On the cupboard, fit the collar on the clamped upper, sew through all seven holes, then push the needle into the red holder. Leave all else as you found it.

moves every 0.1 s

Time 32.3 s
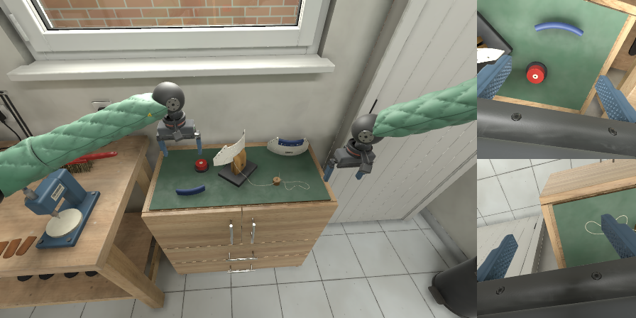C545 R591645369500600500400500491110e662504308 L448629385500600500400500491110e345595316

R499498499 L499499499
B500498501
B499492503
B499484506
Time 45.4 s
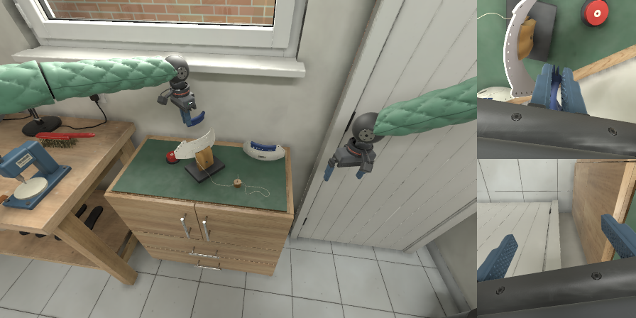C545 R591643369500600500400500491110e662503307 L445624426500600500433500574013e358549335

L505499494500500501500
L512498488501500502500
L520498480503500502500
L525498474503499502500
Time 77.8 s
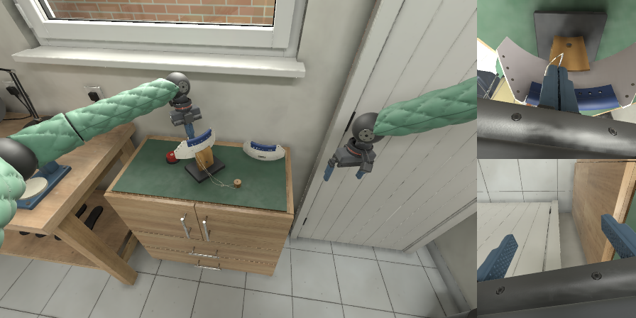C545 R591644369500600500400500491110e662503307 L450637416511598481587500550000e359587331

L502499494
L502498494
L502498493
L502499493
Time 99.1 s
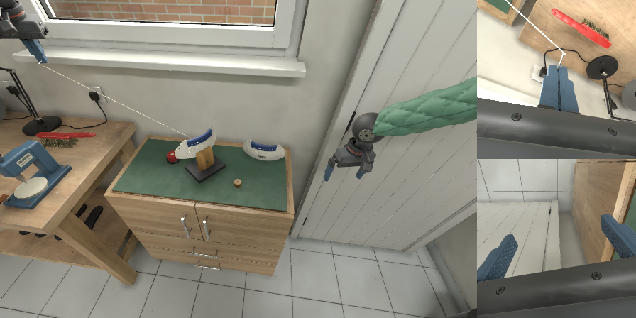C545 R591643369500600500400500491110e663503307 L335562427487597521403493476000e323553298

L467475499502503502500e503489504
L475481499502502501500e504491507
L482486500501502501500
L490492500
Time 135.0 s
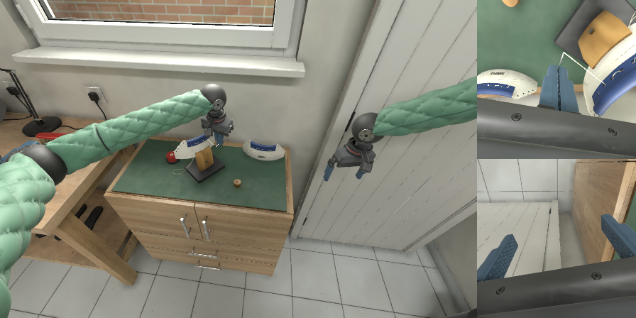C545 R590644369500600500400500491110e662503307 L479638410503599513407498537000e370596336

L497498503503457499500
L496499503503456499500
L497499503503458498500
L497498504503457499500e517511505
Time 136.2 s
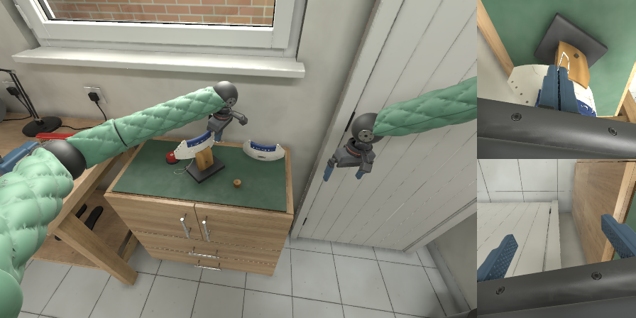C545 R590644369500600500400500491110e662503307 L476638415481597511451500413000e380596341

hold
L498499500
L496499501
L495498501
L495498502
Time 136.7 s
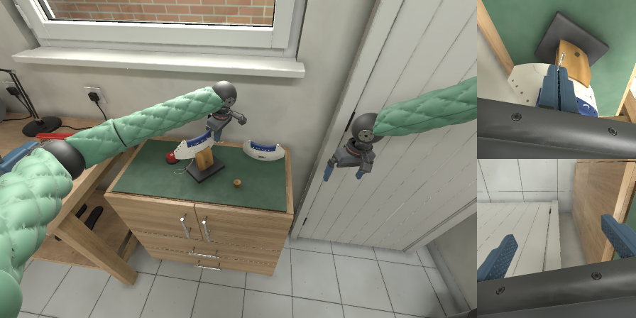C545 R590644369500600500400500491110e662503307 L475638416481597511451500413000e379596341

L494498502
L494498501
L494498501
L494499502
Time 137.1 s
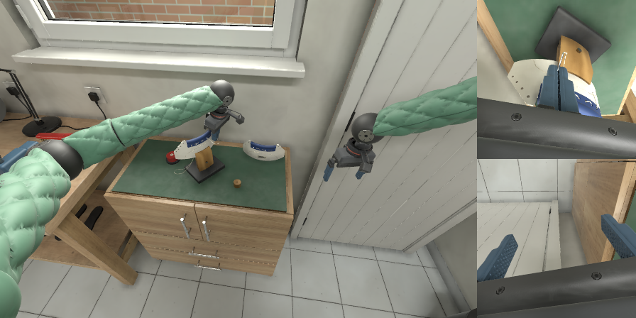C545 R590644369500600500400500491110e662503307 L473637417481597511451500413000e379595341

L494499502
L494498501
L494498501
L495498502
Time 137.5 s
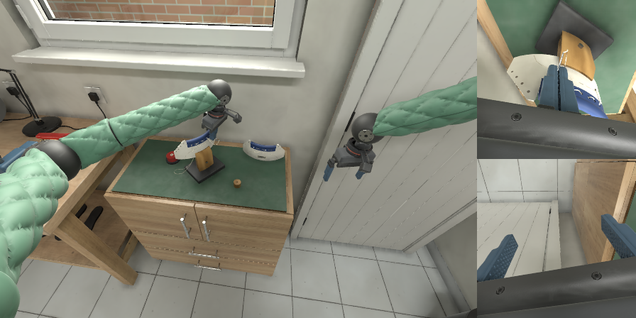C545 R590644369500600500400500491110e662503307 L471637418481597511451500413000e377595340

L495499502
hold
L498499499500500500513
hold
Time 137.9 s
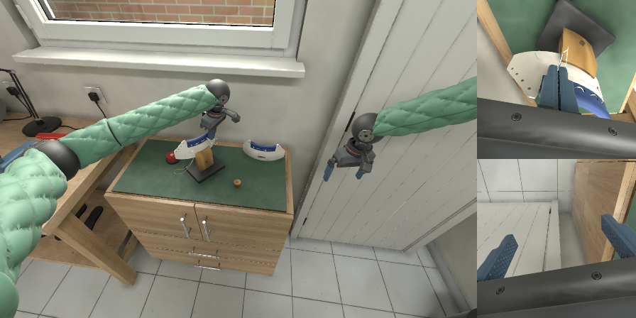C545 R590644369500600500400500491110e662503307 L469638419481597511451500413000e377595340

hold
hold
hold
hold
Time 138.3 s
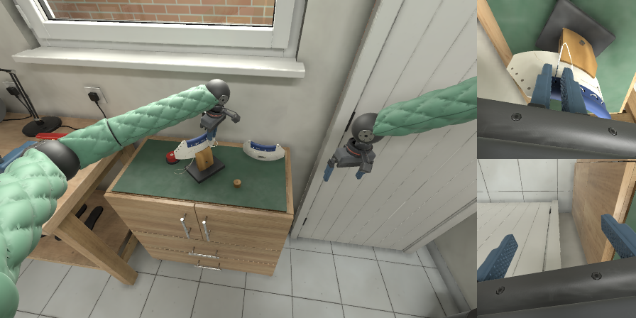C545 R590644369500600500400500491110e662503307 L469638419481597511451500413013e377595340

hold
hold
L503501497501500501504
L507504494502500503500
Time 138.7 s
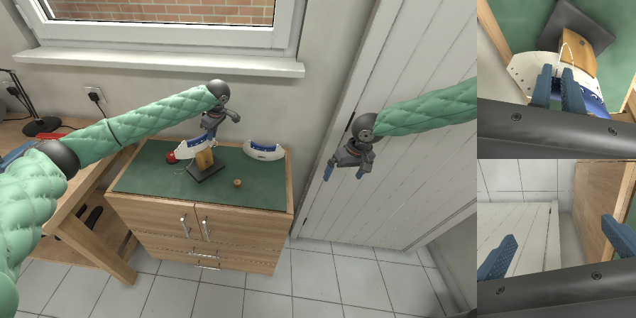C545 R590644369500600500400500491110e662503307 L470638419480597511451500413013e377595340

L511507492503500505500
L512509492503500506500e516501508
L511508493503499505500
L508505494503499504500
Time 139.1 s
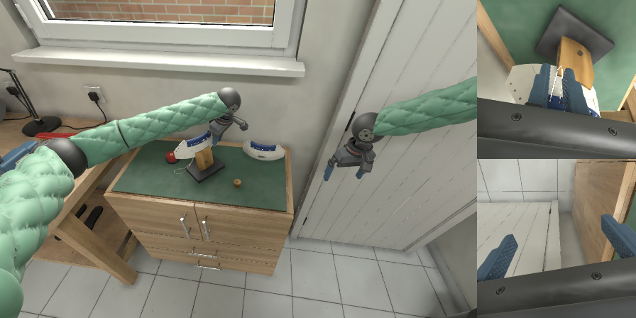C545 R590643369500600500400500491110e662503307 L475642416472595515452500413017e382595342

L504503496
hold
hold
L499498498500500500483
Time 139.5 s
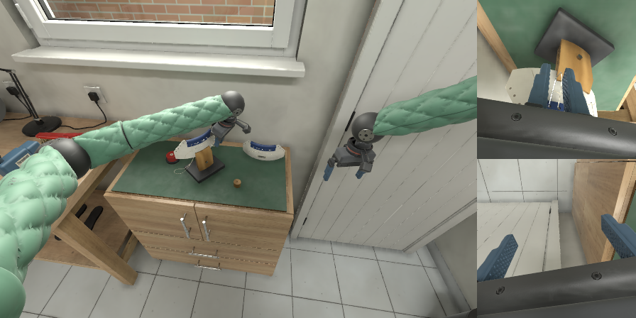C545 R590643369500600500400500491110e662503307 L476643416470594517452500412017e383596343

hold
L499499499
hold
L499498499499500499500
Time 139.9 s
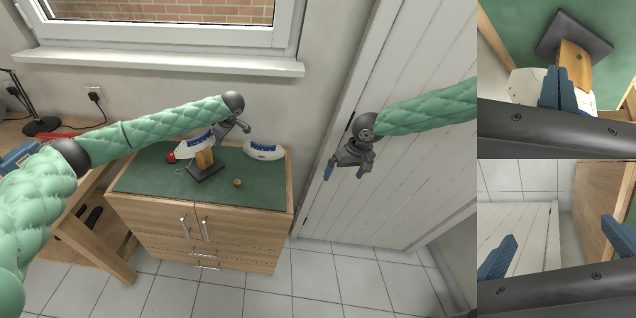C545 R590643369500600500400500491110e662503307 L476643416470594517452500412001e383596343

L498496499498500496500
L496494500496501493500
L494492501494501489500
L493490502492500486500
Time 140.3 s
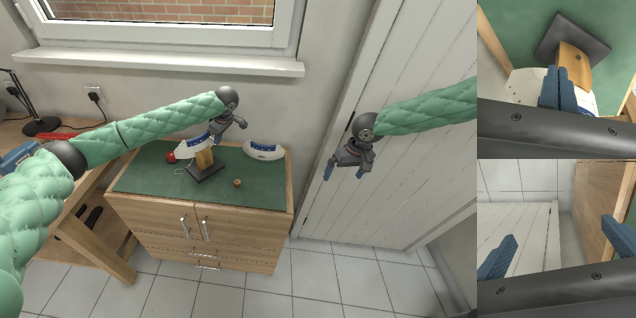C545 R590643369500600500400500491110e661503307 L475641416480597511451500413001e380597341

L491490503491500484500
L490492504492500484500
L490495503495500490500e496504496
L493497502e500499500
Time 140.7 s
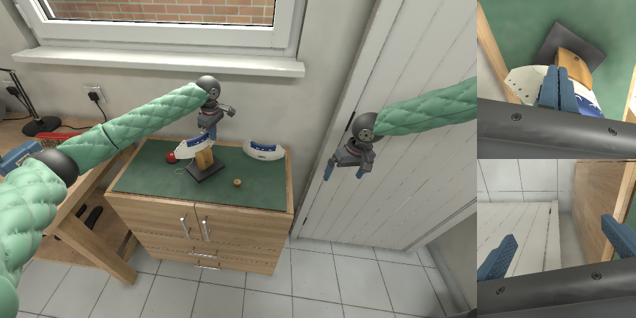C545 R590643369500600500400500491110e662503307 L471638418501600500451500413001e375600337

L496498501e504500502
L498499499500500500512e505500503
L499499499
hold
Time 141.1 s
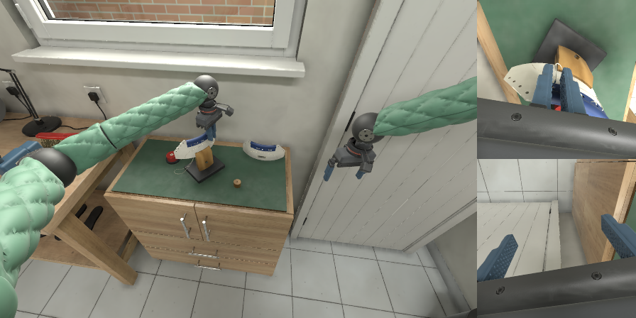C545 R590644369500600500400500491110e662503307 L470638419501600499451500413013e374599337

hold
L499497499
L500490498
L500481498
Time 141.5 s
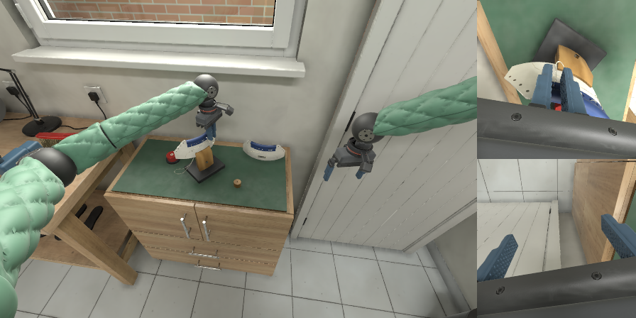C545 R590644369500600500400500491110e662503307 L470636418501600499451500413013e374598337

L498474499
L494472502
L481482509501500502500
L470495515502500504500
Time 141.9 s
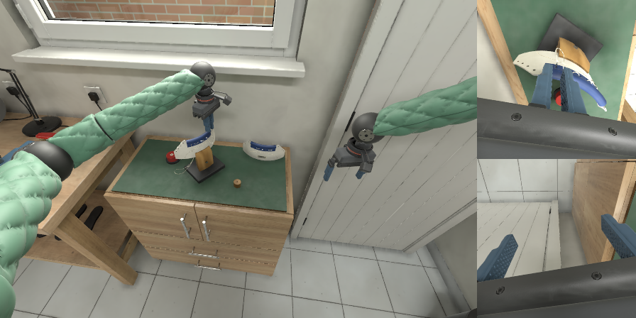C545 R590644369500600500400500491110e662503307 L467627420500600500451500413013e373594338

L474509513502500503500
L486519506
L496522500e504507500
L501519498
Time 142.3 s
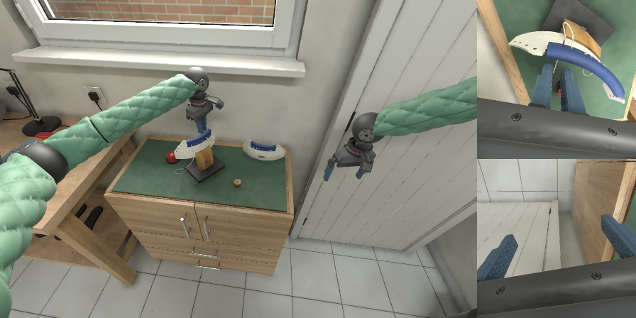C545 R591643369500600500400500491110e662503307 L460634424497600501451500413013e371595336

L502514497
L502511497
L501505498
hold
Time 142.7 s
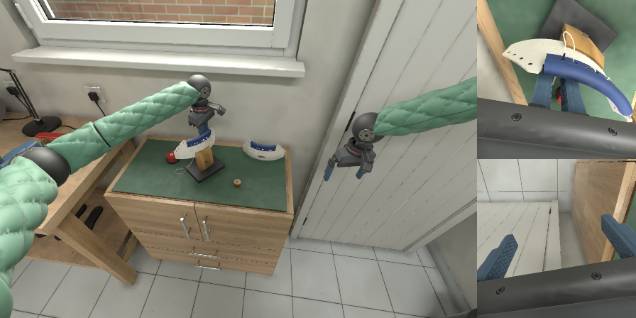C545 R590643369500600500400500491110e662503307 L461639424497600502451500413013e371597336

hold
hold
L499498499500500500487
hold
hold
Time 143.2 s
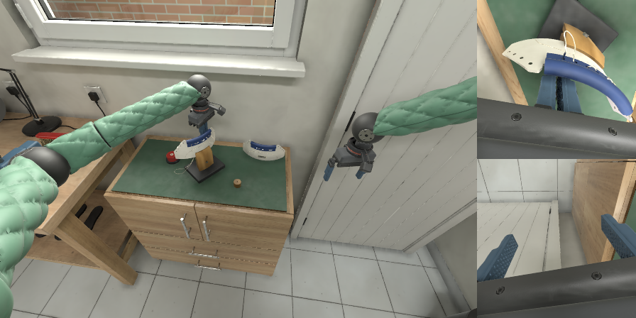C545 R591643369500600500400500491110e662503307 L461639424497600502451500413001e371597336

hold
L498499499501500501500
L497499500502500503500
L494499501503500506500
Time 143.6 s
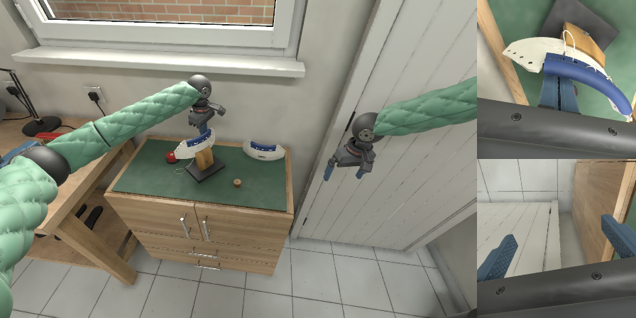C545 R591643369500600500400500491110e662503307 L461639424495600503451500413000e371597336

L491499503505500508500
L488500505506500509500
L486500506505500508500
L484498507503500506500
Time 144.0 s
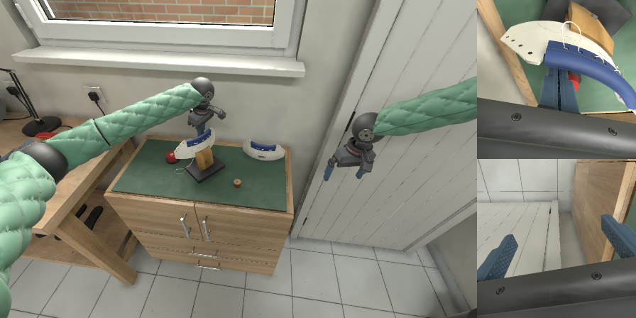C545 R591643369500600500400500491110e662503307 L457640426484598509451500413001e371594337

L482494508502500504500
L480489508
L471481507e491488498
L461474505e483485494
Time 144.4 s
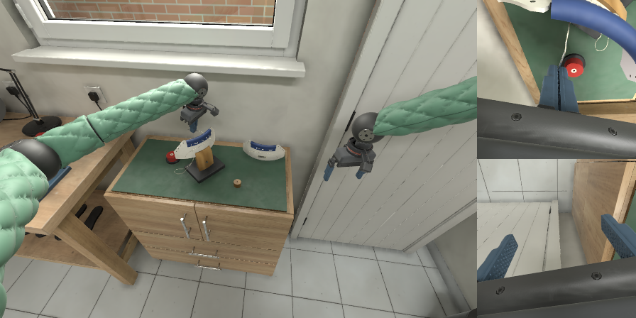C545 R590644369500600500400500491110e662503307 L447636430479597512451500413000e367590335

L453470499e477486489
L452470492e474487485
L452469489e474487484
L452470488e474486483
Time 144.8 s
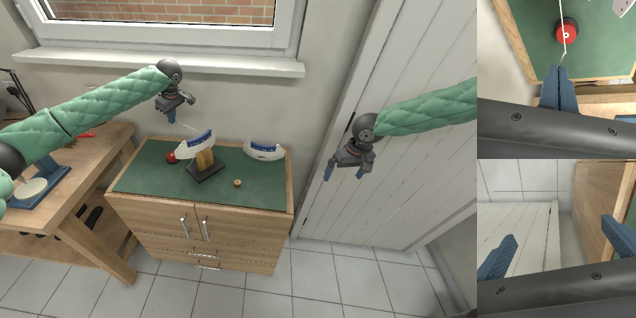C545 R591644369500600500400500491110e662503307 L426623429479597512451500413000e353583328

L452470488e475486482
L452469488e477486482
L451470488e478486482
L452471488e480488482
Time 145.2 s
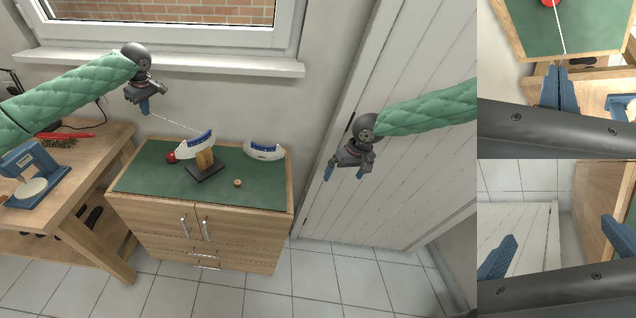C545 R591644369500600500400500491110e663504307 L405610424479597512451500413000e340576317

L451469488e481487482
L452470488e483487483
L452470488e484487483
L451469488e485487483
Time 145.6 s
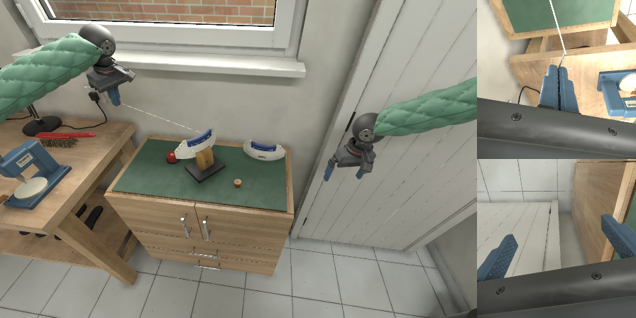C545 R591644369500600500400500491110e663504307 L384597419479597512451500413000e330569306

L452470488e486487483
L451469488
L453470488
L453471488
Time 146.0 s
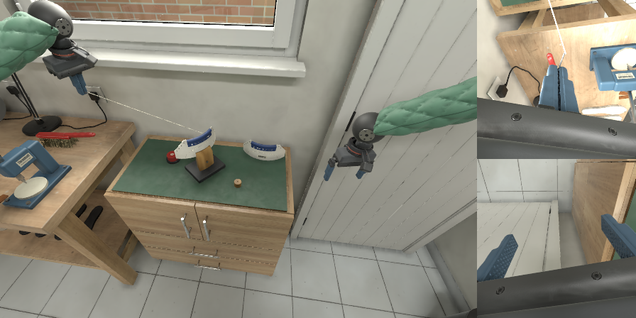C545 R591643369500600500400500491110e663503307 L365585415479597512451500413000e323563296

L456471489
L461475490
L470480492e497492495
L479485495e499494498
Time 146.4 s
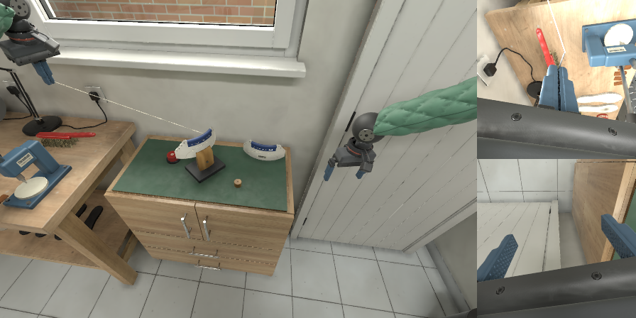C545 R591644370500600500400500491110e663504308 L345574410480597512451500413000e319560289

L483488496e501494503
L486490497
L493493498
hold
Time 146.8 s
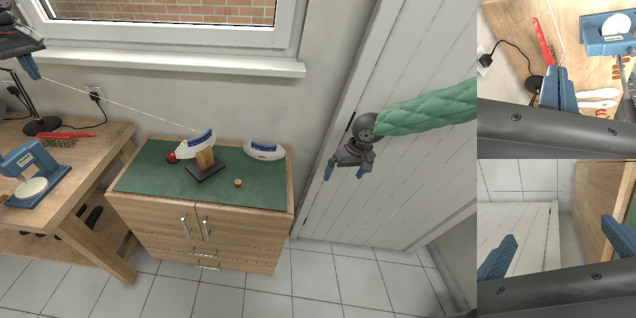C545 R591643370500600500400500491110e663504307 L339570409479597512451500413000e317557287

hold
hold
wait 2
L502498498
hold
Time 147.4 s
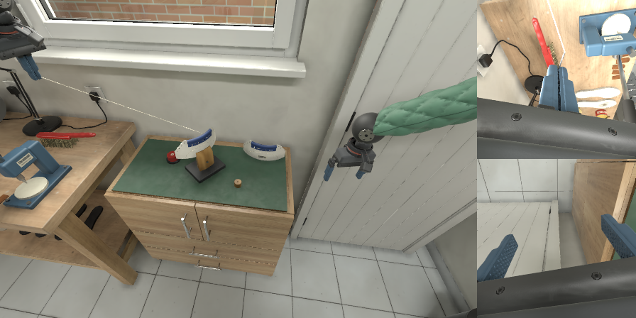C545 R591643370500600500400500491110e663504307 L340570409479597512451500413000e317557287

hold
L501498499
hold
L502499499500500499500
L508505499500498496500
L517514500499496492500
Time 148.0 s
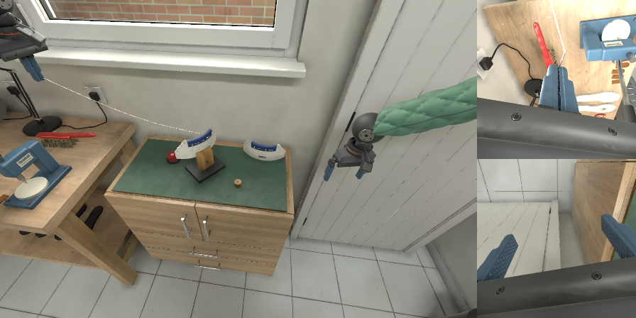C545 R591643370500600500400500491110e663504308 L342572410483598511453502412000e317558288

L529527501499494487500
L539536503499491482500
L545542503498489479500
L547543503498489478500e507527507
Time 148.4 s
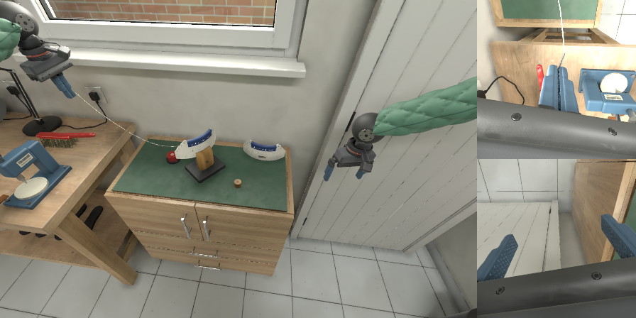C545 R591644370500600500400500491110e663504307 L357587411505600508465510407000e319567289

L548543503498489477500e507528505
L549543503498488476500e508531505
L548542504499488477500
L549543505499488476500
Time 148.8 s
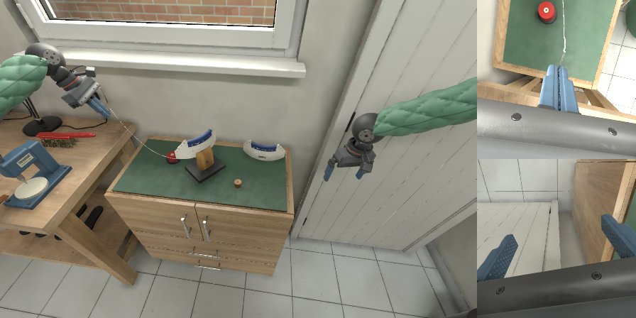C545 R591644370500600500400500491110e663504307 L380609413541591510490515402000e321580289

L548541505499489476500
L548543505498488476500
L548541505498488477500
L546540505499489477500e515540500
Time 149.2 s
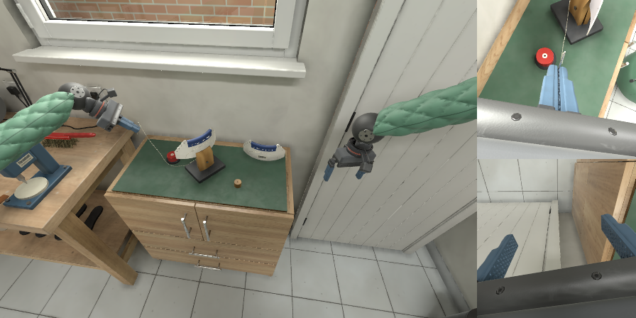C545 R591644370500600500400500491110e663504307 L401627416568572517512512401000e324596286

L547541505499488477500
L545540506499488477500
L538538506499489478500
L530536507499491482500
